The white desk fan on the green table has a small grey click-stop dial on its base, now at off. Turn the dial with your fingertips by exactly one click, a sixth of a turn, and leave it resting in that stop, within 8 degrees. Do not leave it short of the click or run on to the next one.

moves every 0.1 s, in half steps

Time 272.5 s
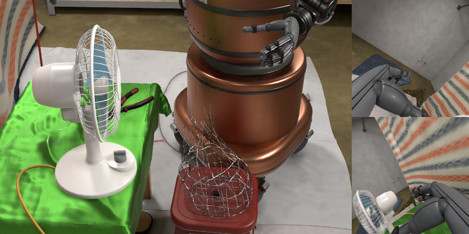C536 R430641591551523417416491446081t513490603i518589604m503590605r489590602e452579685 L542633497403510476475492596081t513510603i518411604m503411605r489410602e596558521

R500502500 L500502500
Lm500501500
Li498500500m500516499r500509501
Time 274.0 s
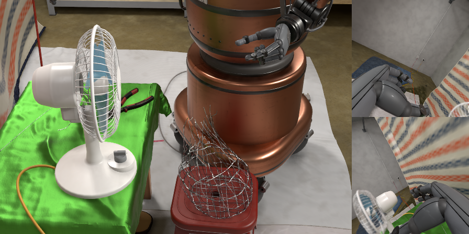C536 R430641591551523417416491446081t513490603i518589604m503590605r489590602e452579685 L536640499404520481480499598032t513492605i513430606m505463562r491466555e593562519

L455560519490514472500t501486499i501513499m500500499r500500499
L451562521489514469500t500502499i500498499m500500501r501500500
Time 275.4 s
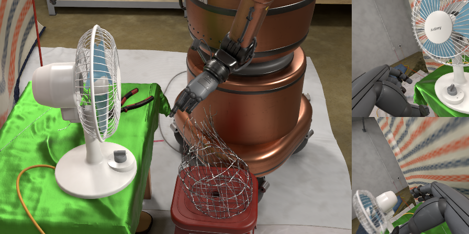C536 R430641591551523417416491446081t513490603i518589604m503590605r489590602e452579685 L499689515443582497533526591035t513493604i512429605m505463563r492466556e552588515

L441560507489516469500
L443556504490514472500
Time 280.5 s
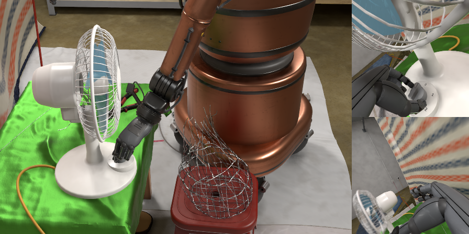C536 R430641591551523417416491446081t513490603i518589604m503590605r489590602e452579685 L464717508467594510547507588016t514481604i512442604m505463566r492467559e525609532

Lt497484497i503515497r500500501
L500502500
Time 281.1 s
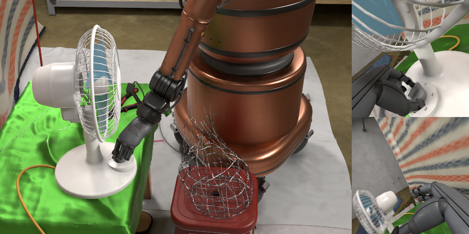C536 R430641591551523417416491446081t513490603i518589604m503590605r489590602e452579685 L464717508467594510546507588015t513480605i515443605m505462567r492467559e525609532

Lt495483497i504515496
Lt496482497
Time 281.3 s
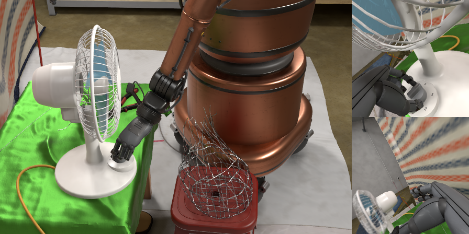C536 R430641591551523417416491446081t513490603i518589604m503590605r489590602e452579685 L464717508467594510546507588014t508479604i520444605m505462567r492467559e525608532

Lt498482497i501516495
Lt494497499i503503499
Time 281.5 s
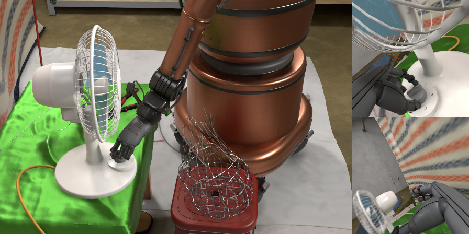C536 R430641591551523417416490446081t513490603i518589604m503590605r489590602e452579685 L464717509467594510547507588011t504477605i523446605m505462567r492467559e525608532

Lt494500499i503500499
Lt495502500i504496500
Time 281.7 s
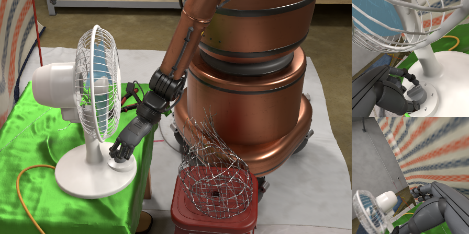C536 R430641591551523417416491446081t513490603i518589604m503590605r489590602e452579685 L464717508467594510547507588012t501478604i525445604m505462567r492467559e525608532

Lt498503500i502496500r500499501
Lt504505500i496494500
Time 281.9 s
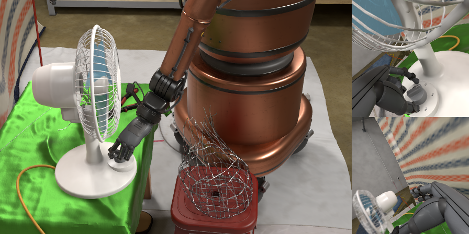C536 R430641591551523417416491446081t513490603i518589604m503590605r489590602e452579685 L464717508467594510547507588015t499480604i527443605m505462567r492466560e525609532

Lt510505500i489495500
Lt514504500i487496500
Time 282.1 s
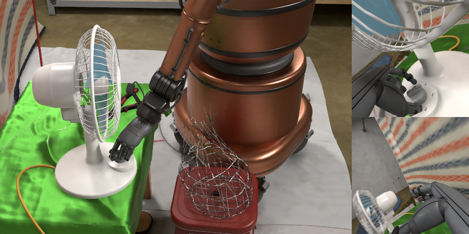C536 R430641591551523417416491446081t513490603i518589604m503590605r489590602e452579685 L464717508467594510547507588021t506483604i519439605m505462567r492466560e525609532

Lt511501500i491500500
Lt506494499i496506499
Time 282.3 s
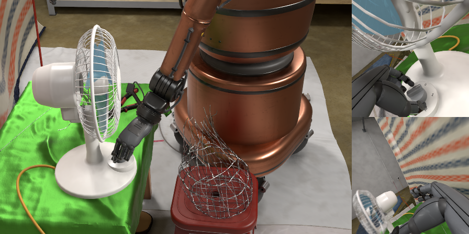C536 R430641591551523417416491446081t513490603i518589604m503590605r489590602e452579685 L464717508467594510547507588021t514484604i513439605m505462567r492466560e525609532

Lt502487498i500513498
Lt501484497i502516497
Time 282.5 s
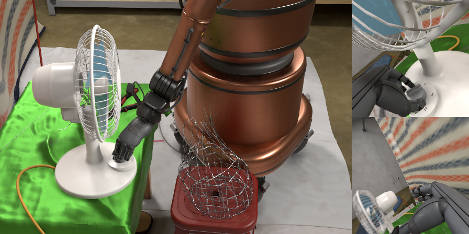C536 R430641591551523417416491446081t513490603i518589604m503590605r489590602e452579685 L464717508467594510547507588016t514481604i513443604m505462567r492466560e525609532

Lt497486497
hold
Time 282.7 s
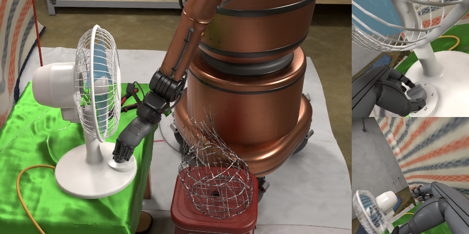C536 R430641591551523417416491446081t513490603i518589604m503590605r489590602e452579685 L464717508467594510547507588015t513481604i513443605m505462567r492466560e525609532

Li502513496
Lt497486497
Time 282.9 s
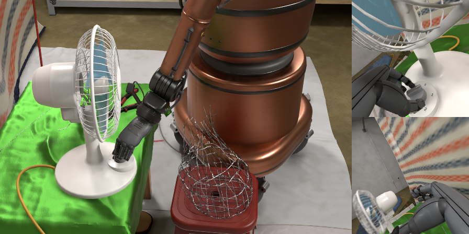C536 R430641591551523417416491446081t513490603i518589604m503590605r489590602e452579685 L464717508467594510547507588015t512481604i513443605m505462567r492466560e525609532

Li503513496
Lt498485497
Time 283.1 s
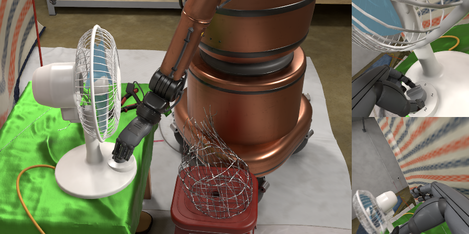C536 R430641591551523417416491446081t513490603i518589604m503590605r489590602e452579685 L464717508467594510547507588015t511481604i514443605m505462567r492466560e525609532

Li503513496
Lt498485497
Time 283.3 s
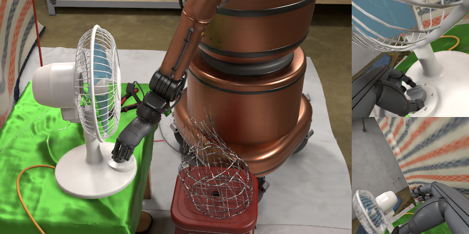C536 R430641591551523417416491446081t513490603i518589604m503590605r489590602e452579685 L464717508467594510547507588015t510480604i516443605m505462567r492466560e525609532

hold
Lt499501500i501498500
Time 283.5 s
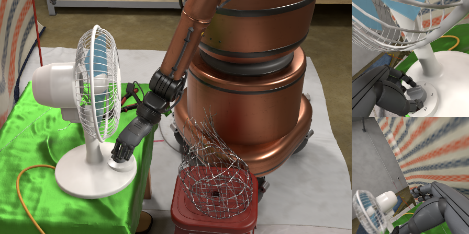C536 R430641591551523417416491446081t513490603i518589604m503590605r489590602e452579685 L464717508467594510547507588015t509480604i517443605m505462567r492466560e525608532

Lt499504500i501495500
Lt499505500
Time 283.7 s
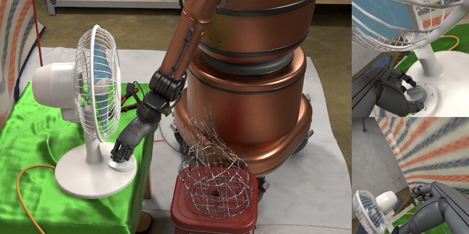C536 R430641591551523417416491446081t513490603i518589604m503590605r489590602e452579685 L464717508467594510547507588019t509482604i517440605m505462567r492466560e525608532

Lt501503500i499497500
Lt503502500i496498500
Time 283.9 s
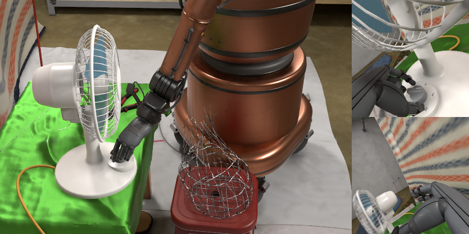C536 R430641591551523417416491446081t513490603i518589604m503590605r489590602e452579685 L464717508467594510547507588022t509484604i517438605m505462567r492466560e525609532

Lt506501500i495499500
Li496499500
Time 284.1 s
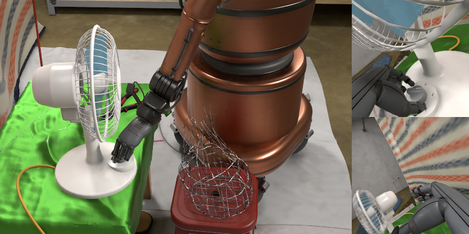C536 R430641591551523417416491446081t513490603i518589604m503590605r489590602e452579685 L464717508467594510547507588022t511485605i514438605m505462567r492466560e525609532

Lt503496499i498504499
Lt501489498i500511498
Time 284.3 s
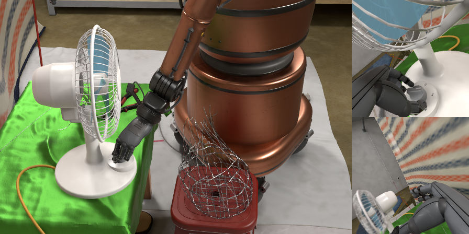C536 R430641591551523417416491446081t513490603i518589604m503590605r489590602e452579685 L464717508467594510547507588021t514484604i512438605m505462567r492466560e525609532

Lt501484497i502516497
Lt497485497i502514497
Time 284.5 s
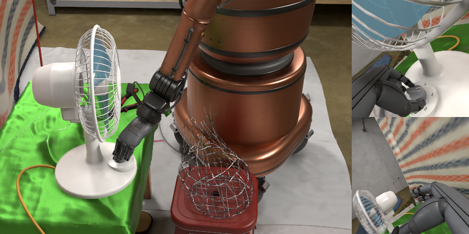C536 R430641591551523417416491446081t513490603i518589604m503590605r489590602e452579685 L464717508467594510547507588015t514480604i513443604m505462567r492466560e525609532

hold
hold
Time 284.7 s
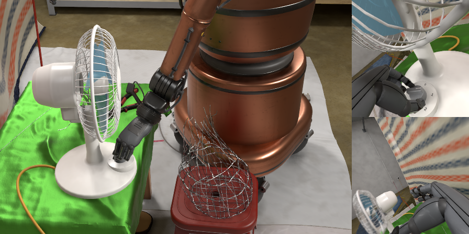C536 R430641591551523417416491446081t513490603i518589604m503590605r489590602e452579685 L464717508467594510547507588015t513480604i512443605m505462567r492466560e525609532

hold
hold
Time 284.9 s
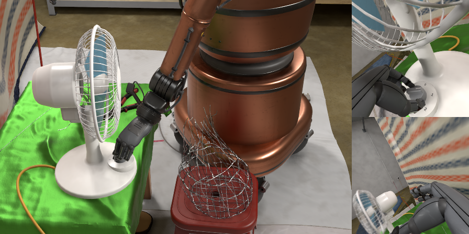C536 R430641591551523417416491446081t513490603i518589604m503590605r489590602e452579685 L464717508467594510547507588015t513480604i512443605m505462567r492466560e525609532

Li503513496
Lt498486497
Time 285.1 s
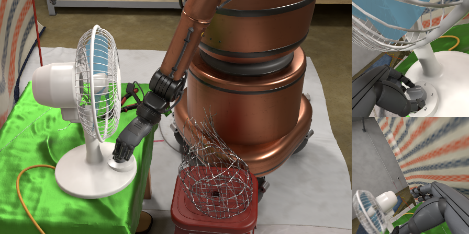C536 R430641591551523417416491446081t513490603i518589604m503590605r489590602e452579685 L464717508467594510547507588015t513480604i513443605m505462567r492466560e525609532

hold
hold
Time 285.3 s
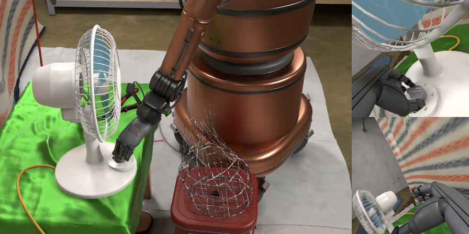C536 R430641591551523417416491446081t513490603i518589604m503590605r489590602e452579685 L464717508467594510546507588015t513480604i514443605m505462567r492466560e525609532

Lt501486497i501512497
Lt500493498i500505498
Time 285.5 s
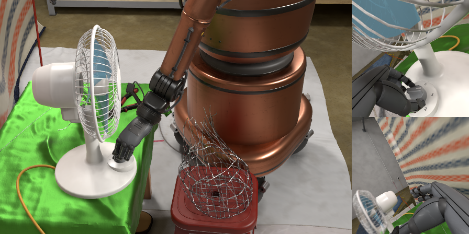C536 R430641591551523417416491446081t513490603i518589604m503590605r489590602e452579685 L464717508467594510546507588015t513480604i513443605m505462567r492466560e525609532

Lt499502500i500497500
Lt499505500i501494500
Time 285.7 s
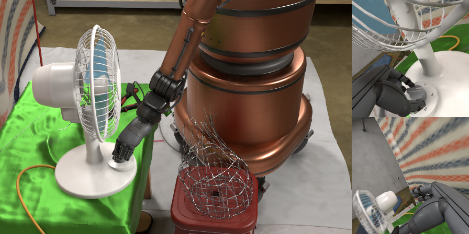C536 R430641591551523417416491446081t513490603i518589604m503590605r489590602e452579685 L464717508467594510547507588017t513481604i513442604m505462567r492466560e525609532

Lt499504500i500495500
hold
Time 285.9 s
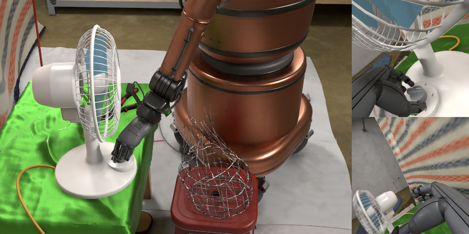C536 R430641591551523417416491446081t513490603i518589604m503590605r489590602e452579685 L464717508467594510547507588022t513485604i514438604m505462567r492466560e525609532

hold
hold
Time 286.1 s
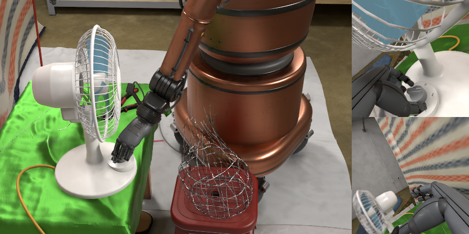C536 R430641591551523417416491446081t513490603i518589604m503590605r489590602e452579685 L464717508467594510547507588023t513485604i513437604m505462567r492466560e525609532

hold
Li499500501m500501496r500500497
